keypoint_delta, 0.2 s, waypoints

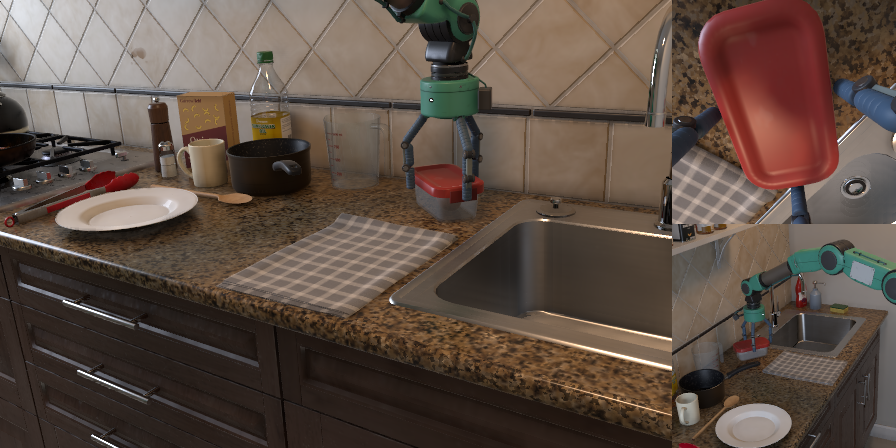R 184 367 1219, 0 100 0, 72 0 69, 128. Camera 416, -2 33 95, 100 6 0

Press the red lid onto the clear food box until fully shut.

R500440500499499501501501499
